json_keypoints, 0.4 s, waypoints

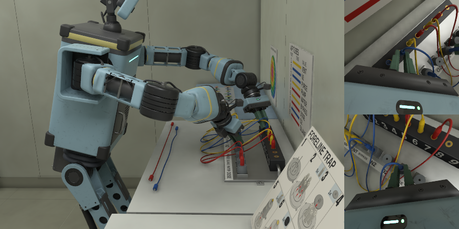R 523 -101 71, 42 43 -80, 70 -72 -2, 12. L 638 55 84, 33 -50 -80, -82 -58 2, 12. Base. Camera 461 -1526 570, -12 96 -26, 99 11 -5
{"right": {"points": [472.1, -153.0, 166.7, 511.8, -89.5, 71.6, 534.3, -112.7, 71.0]}, "left": {"points": [598.2, 115.5, 179.8, 624.7, 46.0, 84.3, 651.1, 64.7, 83.5]}, "base": [0.0, 0.0, 0.000]}

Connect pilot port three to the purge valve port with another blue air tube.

{"right": {"points": [473.5, -152.4, 158.4, 516.0, -94.6, 61.6, 529.9, -109.0, 61.2]}, "left": {"points": [600.2, 116.1, 166.6, 630.2, 51.2, 69.7, 646.7, 62.8, 69.1]}, "base": [-0.5, -0.1, 0.000]}
